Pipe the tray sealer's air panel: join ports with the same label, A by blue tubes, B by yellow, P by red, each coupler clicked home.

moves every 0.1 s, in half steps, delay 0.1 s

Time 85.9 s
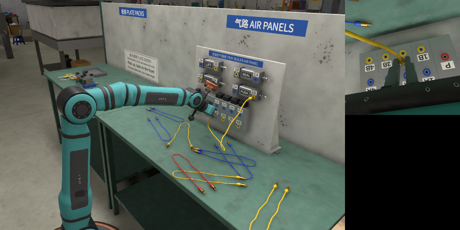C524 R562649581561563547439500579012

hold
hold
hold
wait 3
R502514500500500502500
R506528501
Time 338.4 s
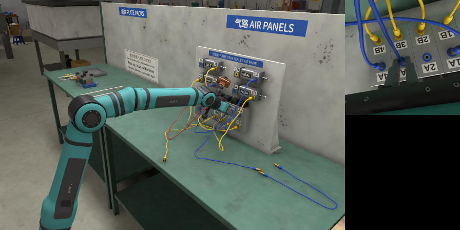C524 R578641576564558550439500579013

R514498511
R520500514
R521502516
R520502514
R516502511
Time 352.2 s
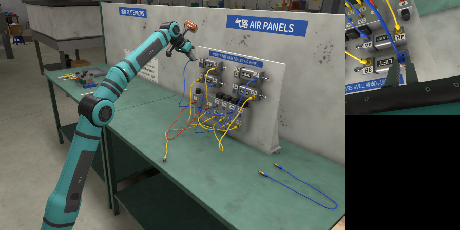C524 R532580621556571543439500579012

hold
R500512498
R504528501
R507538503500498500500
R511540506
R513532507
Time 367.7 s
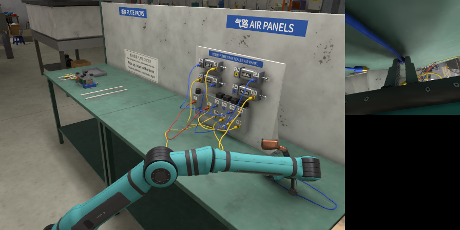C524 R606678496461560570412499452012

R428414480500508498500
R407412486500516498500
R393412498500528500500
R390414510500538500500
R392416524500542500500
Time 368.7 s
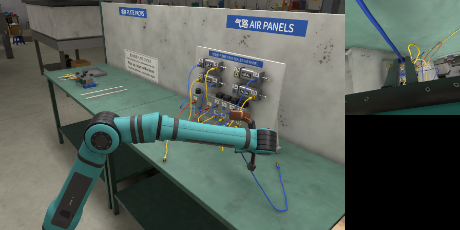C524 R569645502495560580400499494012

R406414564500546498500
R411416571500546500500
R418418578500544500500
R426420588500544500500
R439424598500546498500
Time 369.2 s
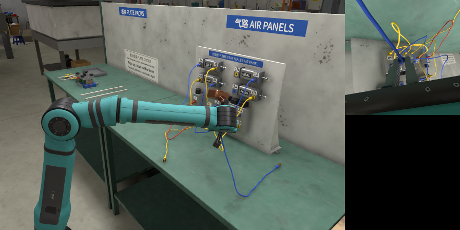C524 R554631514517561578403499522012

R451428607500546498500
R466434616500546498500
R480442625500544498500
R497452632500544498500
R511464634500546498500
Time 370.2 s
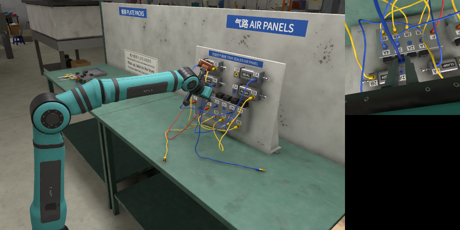C524 R555618565560561552435499576012

R550570603
R537570584
R525560564
R513538537
R505518517
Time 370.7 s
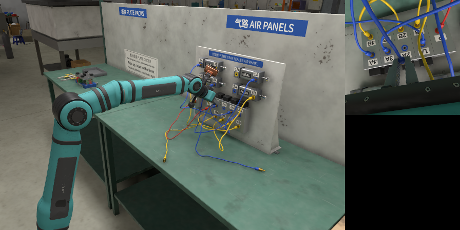C524 R562631581563561548439500579012

hold
hold
hold
hold
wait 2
R499496494
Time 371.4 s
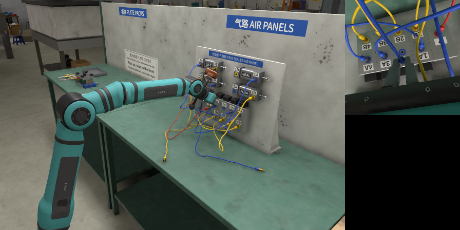C524 R562632582563561549439500579012

hold
R499496494
hold
hold
hold
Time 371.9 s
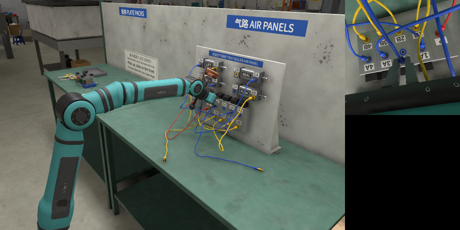C524 R563632582563561549439500579012

hold
hold
hold
hold
hold
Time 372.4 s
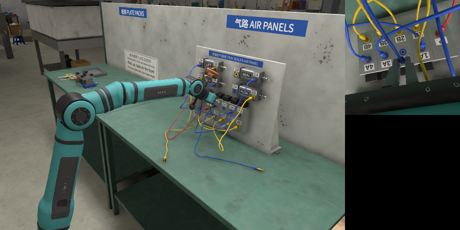C524 R563632582563561549439500579012

hold
hold
hold
hold
R500510498
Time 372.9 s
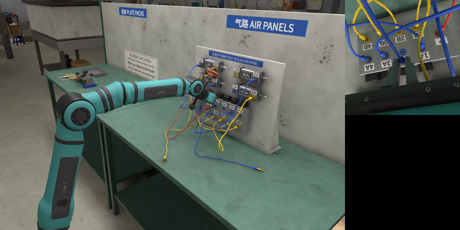C524 R563632582563561549439500579012

R504526501
R507538505
R511540508
R513532509
R515522509
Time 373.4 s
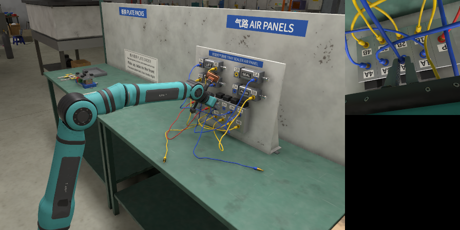C524 R564639583563561549439500579012

R517512509
R514506511
R515500509
R513496509502500498500
R513496509
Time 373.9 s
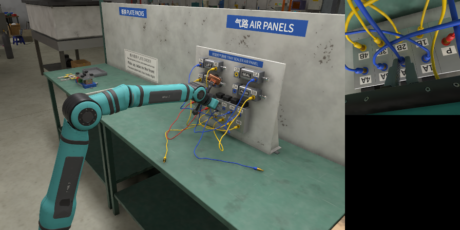C524 R568641586563560549439500579012

R513498509
R513498509
R511498508
R507496503
hold
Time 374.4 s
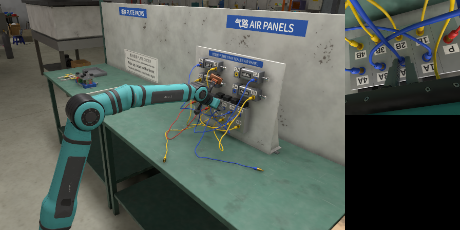C524 R569641587563561549439500579012

hold
R509498504
R513498509
R518500512
R520502514
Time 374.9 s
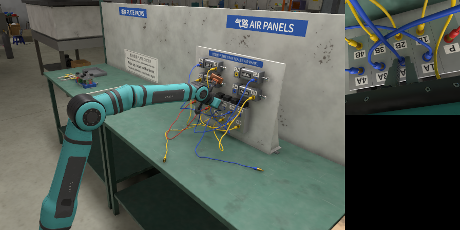C524 R570641588563561549439500579012

R522502514
R522502514
R522504514
hold
hold
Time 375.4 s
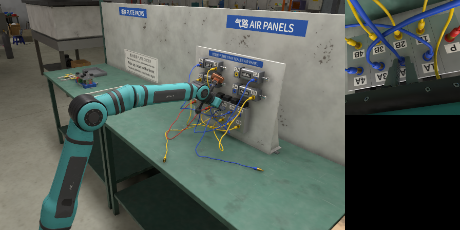C524 R571641588562561549439500579012

hold
hold
R504498503
R497496495
R493494495
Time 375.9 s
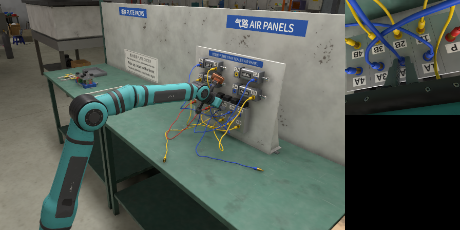C524 R571641589563561549439500579012

hold
hold
hold
hold
R495494495500500500516
hold
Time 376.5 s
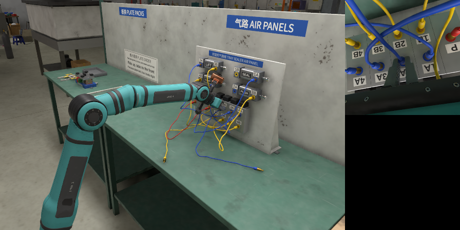C524 R571641588563560549439500579023

hold
hold
R491490492
R477476481
R454456463
R431438446
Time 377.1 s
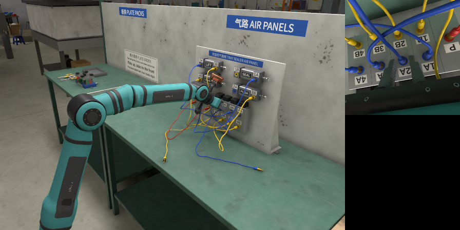C524 R569639587563560549439500579028

R413432433
R400432424
R393442419
R390454414
R389468410
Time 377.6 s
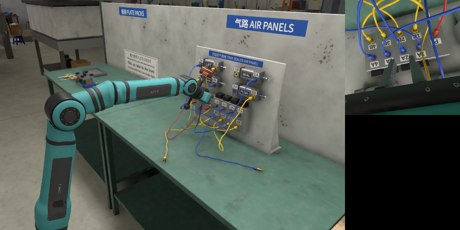C524 R551627573563560549439500579028

R389480408
R401494398
R424506384
R459520370500502502500
R495528365500506502500
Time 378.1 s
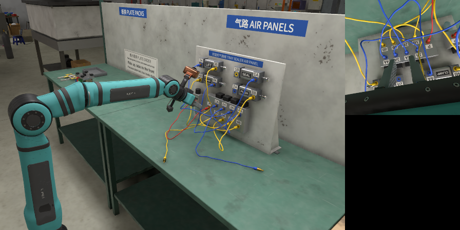C524 R532625553563560549439500579028

R524534364498514502500
R546536366497520504500
R561538371495524503500
R574540376497526506500
R584540380497526504500
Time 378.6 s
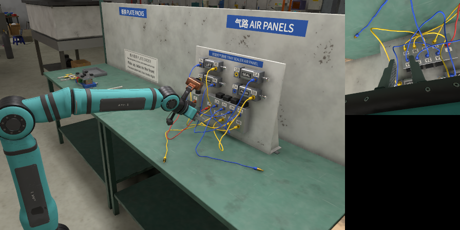C524 R539632527567561542447499585028

R589540383497526504500
R594542390497526504500
R599544397497526504500
R608546413497528504500
R617548431497528504500
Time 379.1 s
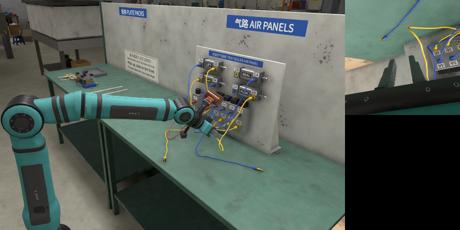C524 R557641505571564529463499593028

R624548460497526504500
R627548496497526504500
R625548528497526504500
R616552553497526504500
R607564557497526504500
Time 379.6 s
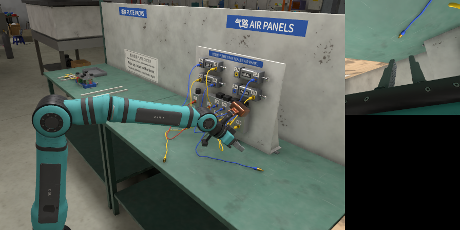C524 R582651501573567515480499598028

R594580550499526504500
R575588533499524504500
R552586516500522502500
R528564503500516500500
R513538498
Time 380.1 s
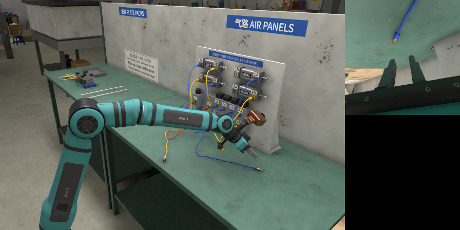C524 R599667509572569502497500600028

hold
hold
hold
hold
hold
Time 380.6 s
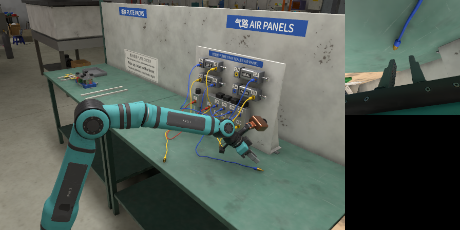C524 R600671509572569501500500600028

hold
hold
hold
R498498502
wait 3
R501510496500502500500
R505524495500504500500
R510540492500506502500
R512548492500508502500
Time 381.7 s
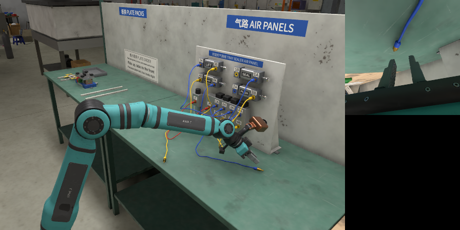C524 R600673509572569500501500600028

R508544491500508500500
R505536495498506500500
R501524496
R500516498500502500500
hold
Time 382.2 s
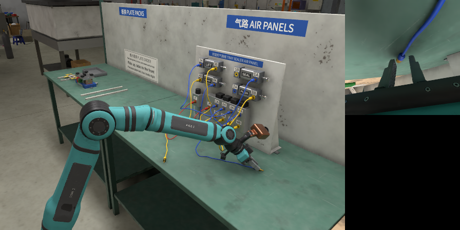C524 R602681508572570496505500600028

hold
hold
R498498500500500500472
hold
hold
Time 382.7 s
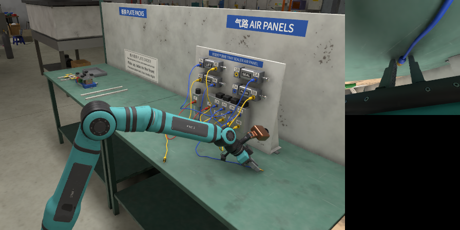C524 R602682508572570496505500600013

hold
hold
hold
R490480500
R482462499
R470436486
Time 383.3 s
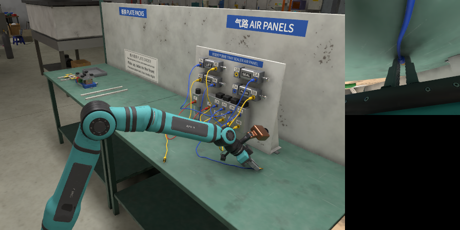C524 R600679508572570496505500600013

R463416469
R456400453500496500500
R447392445500490500500
R434388453500484500500
R420388469500480500500
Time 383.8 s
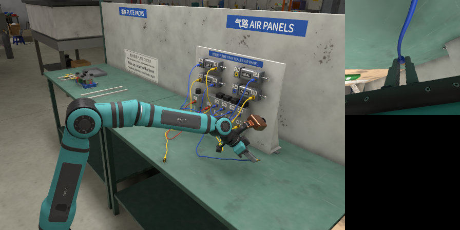C524 R592662500572570499501500600013

R407388488500478500500
R400390501500476500500
R396394513500474502500
R396396523500474502500
R398396534500474502500
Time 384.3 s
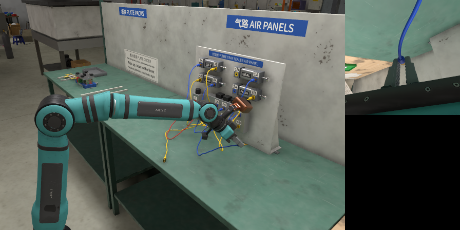C524 R573641500571570511485501599013

R402396545500476500500
R408396556502476500500
R416398569502474500500
R425402582502474502500
R435404596500474502500
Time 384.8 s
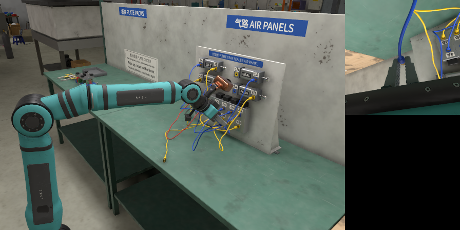C524 R555621511568570523468500595013

R445408606500474502500
R454412613500474500500
R467418620502474500500
R480424625502474500500
R506436627502474500500
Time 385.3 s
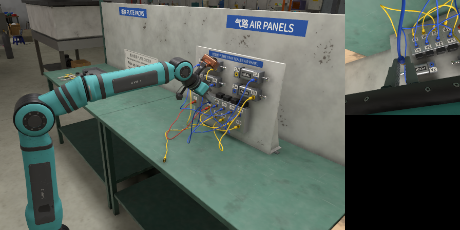C524 R547604534562571534452500588013

R531450626502476500500
R560472621500478500500
R582490613500482500500
R596508604
R600518594
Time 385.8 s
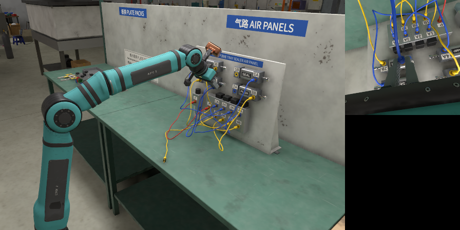C524 R558598558556571542440501580013

R589520578
R570518558502498498500
R543512533
hold
R506498501
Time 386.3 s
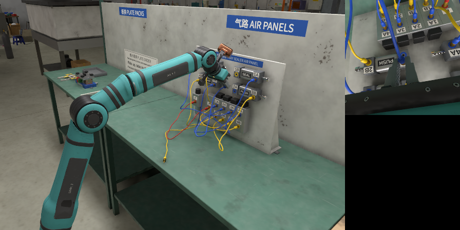C524 R571602569556571543439500579013

hold
hold
hold
hold
hold
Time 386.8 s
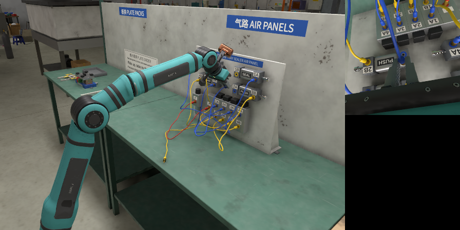C524 R572602569556571543439500579013

hold
hold
hold
R502512498
R506528501
R509540504
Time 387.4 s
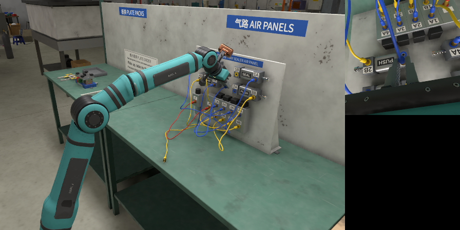C524 R572603570556571543439500579013

R511540506
R513532509
R515524509
R515514509
R515506509
